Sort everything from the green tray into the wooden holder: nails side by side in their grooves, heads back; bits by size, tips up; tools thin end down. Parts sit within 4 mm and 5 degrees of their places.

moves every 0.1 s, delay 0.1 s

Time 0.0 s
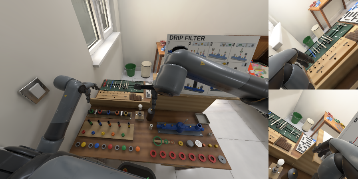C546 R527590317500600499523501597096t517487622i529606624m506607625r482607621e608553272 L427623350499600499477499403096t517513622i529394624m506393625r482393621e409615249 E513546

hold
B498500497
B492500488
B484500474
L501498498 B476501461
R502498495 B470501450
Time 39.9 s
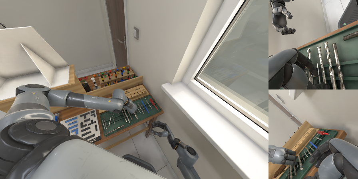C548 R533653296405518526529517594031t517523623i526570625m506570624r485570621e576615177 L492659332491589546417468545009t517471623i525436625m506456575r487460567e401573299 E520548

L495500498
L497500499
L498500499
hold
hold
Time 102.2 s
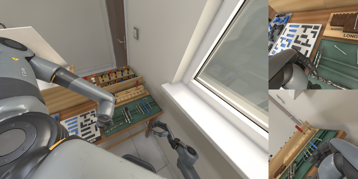C548 R533654296405518526529517594031t517523623i526570625m506570624r485570621e576615178 L460649298533594491592466479009t517471624i525436625m506456575r487460567e407534307 E520548

L496510499500525500500e494507496
L498511499500520500500e497507499
L499510500500512500500
L500507500500505500500
L500504500
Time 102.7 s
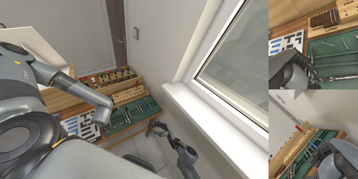C548 R533653296405518526529517594031t517523623i526570625m506570624r485570621e576615178 L459654297528594479577465447009t517471624i525436625m506456575r487460567e406537306 E520548

hold
L500500500500500500500
hold
L500500500
L499506500
L499512499
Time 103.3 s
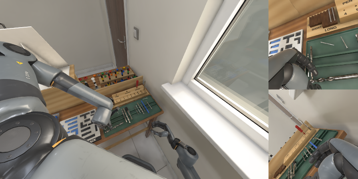C548 R533654296405518526529517594031t517523623i526570625m506570624r485570621e576615178 L459655297528594479577465446009t517471624i525436625m506456575r487460567e406538307 E520548

L499514499
L500514499501501500500
L500510500
L500506500
L500503498
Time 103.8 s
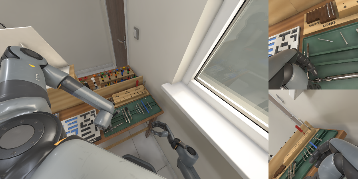C548 R533654296405518526529517594031t517523623i526570625m506570624r485570621e576615177 L458662297527594480576466445009t517471624i525436625m506456575r487460567e409543310 E520548

L501501497
L502499497
L503499496
L503500496
L502500496
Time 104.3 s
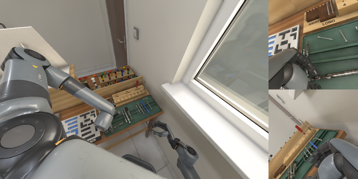C548 R533654296405518526529517594031t517523623i526570625m506570624r485570621e576615178 L459662295527594480577466445009t517471624i525436625m506456575r487460567e411544311 E520548

L501500497
hold
hold
hold
L500497500499498501500
L500493500499494501500
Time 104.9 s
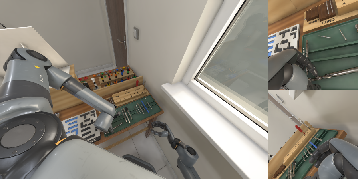C548 R533654296405518526529517594031t517523623i526570625m506570624r485570621e576615178 L460662294527594480577466445009t517471624i525436625m506456575r487460567e411544312 E520548

L501492501500487501500
L501493501500481501500
L501494501499475502500
L501494501498471502500e503501501
L502495501497469503500
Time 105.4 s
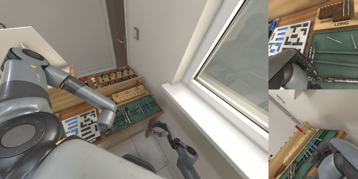C548 R533654296405518526529517594031t517523623i526570625m506570624r485570621e576615178 L460658295530595487590468470009t517471624i525436625m506456575r487460567e410544311 E520548

L502496501497469503500
L502497500496469503500
L503498500496469503500
L503498501495469503500
L503498502495470503500
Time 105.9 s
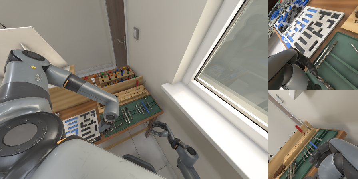C548 R533654296405518526529517594031t517523623i526570625m506570624r485570621e576615178 L461656296528596498594473522009t517471624i525436625m506456575r487460567e410546311 E520548

L503499501495471503500
L503500501495473503500
L502500501496477502500
L501499501497482502500
L501500500498488501500e499499499
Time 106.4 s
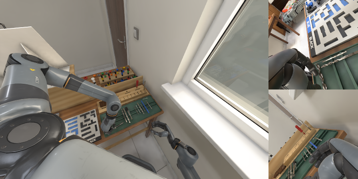C548 R533654296405518526529517594031t517523623i526570625m506570624r485570621e576615178 L463656297521598503567483573009t517471624i525436625m506456575r487460567e408548310 E520548

L501500500499493500500
L500500500499497500500
hold
hold
hold
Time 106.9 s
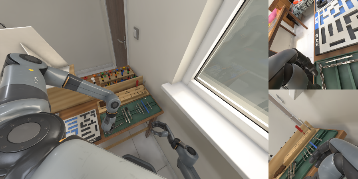C548 R533653296405518526529517594031t517523623i526570625m506570624r485570621e576615178 L463656297519598503557486581009t517471624i525436625m506456575r487460567e408547309 E520548

Lt500502500i500498501
Lt500510502i501488503
Lt500524502i502475503
Lt500532500i503465499
Lt501531497i503471496
Lt501521496
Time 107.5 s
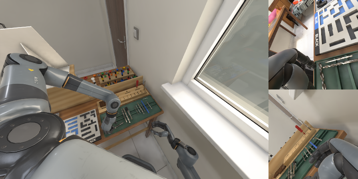C548 R533653296405518526529517594031t517523623i526570625m506570624r485570621e576615178 L463656297519598503557486581050t516497626i528406627m506456575r487460567e408547309 E520548

Lt500511497
hold
hold
L501499501500498500500t500494501i500506501
L502499501500496500500t500489502i499511501
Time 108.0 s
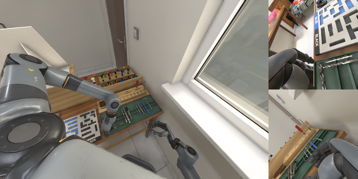C548 R533653296405518526529517594031t517523623i526570625m506570624r485570621e576615178 L463656297519598503557486581071t517513622i529395624m506456575r487460567e408547309 E520548

L503499502499490500500t500489502i499511501
L503499502499484501500t500489499i499512496
L502499501498480501500t500489494i499511491
L502500501498477500500t500490490i499512486
L502500501498475500500t500488485i499511487
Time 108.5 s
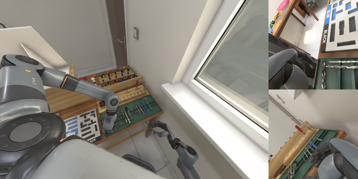C548 R533653296405518526529517594031t517523623i526570625m506570624r485570621e576615177 L464655298517598506533489594042t517494621i527416619m506456575r487460567e406548308 E520548

L502500501497475499500t500489489i499511493
L502501501497475499500t500489493i499510497
L502501501497475499500t500490498i499506500
L502501500497475499500t500495499i499505499
L501501500497475499500i500503500
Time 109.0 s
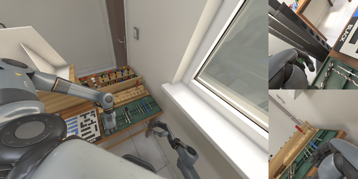C548 R533653296405518526529517594031t517523623i526570625m506570624r485570621e576615177 L465655298513599508486494599018t517478608i526430609m506456575r487460567e400547302 E520548

L501501501497475499500
L501502501496476498500t500499500
L501502500496476498500t500497500
L501502500497475499500t500499500i500503499m500500499r500500499
L501502501497475499500t500499500i500501500m500501500r500500501
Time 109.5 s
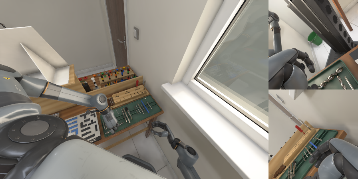C548 R533653296405518526529517594031t517523623i526570625m506570624r485570621e576615177 L466656299512599507446500584015t517476608i526433609m506456575r487460567e394547295 E520548

L501502501497476498500t500499500i500502500r500500499
L501502500497476498500i500499500m500500501r500500501
L501503501498477498500i500499500
L501503501498479498500
L500503501498481498500
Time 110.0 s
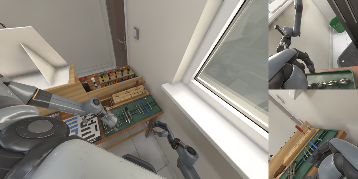C548 R533653296405518526529517594031t517523623i526570625m506570624r485570621e576615178 L466658299510599507412506547013t517474608i526434609m506456575r487460567e390546289 E520548

L500503502499484499500
L500503501500488499500
L500502501500493499500
L501501501500497500500t500498500i500502500
Lt500498499i500502499m500500499r500500499
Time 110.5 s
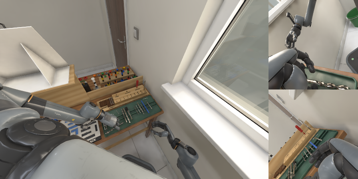C548 R533653296405518526529517594031t517523623i526570625m506570624r485570621e576615178 L466659300510599507404508526013t517474608i526434609m506456575r487460567e388546285 E520548

Lt500498500i500501500
L500500500i500501500
Li500500501
Lt500499500i500502500
Lt499500500i500500501m500500501
L500501500i500499500
L499506500i500499500
L499512500500501500500
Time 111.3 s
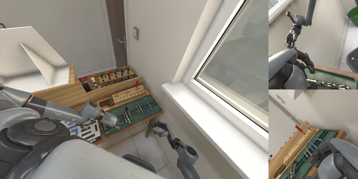C548 R533653296405518526529517594031t517523623i526570625m506570624r485570621e576615178 L466660300510599507404508526009t517472608i526436609m506456575r487460566e388546285 E520548

L499515500t501500500
L499514500
L499510500
L500506500
L500503500
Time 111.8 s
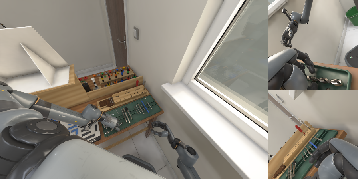C548 R533653296405518526529517594031t517523623i526570625m506570624r485570621e576615177 L466667300510599507404508527010t518472608i526435609m506456575r487460566e388552286 E520548

hold
hold
Lt500498500i500503500
Lt500496500i500505500
hold
Li500505500
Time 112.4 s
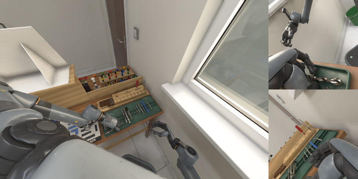C548 R533653296405518526529517594031t517523623i526570625m506570624r485570621e576615178 L465667300510599507404508527007t518470608i525438609m506456575r487460566e388552286 E520548

Lt500498500i500505500
Li500505500
Lt500502500i500501500
Lt500498498i500503497m500500498
Lt501493496i500506495m500500497r500500497
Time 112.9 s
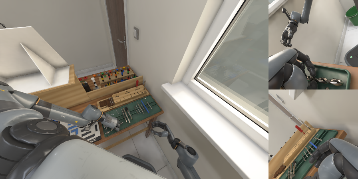C548 R533653296405518526529517594031t517523623i526570625m506570624r485570621e576615178 L466667300510599507404508527002t517469608i525443609m506456575r487460566e388552287 E520548

Lt501490496i499508495
Lm500500497r500500497
Lt501491497i499509496m500500497r500500497
Lt502491497m500500497r500500497
Li499510495m500500497r500500497
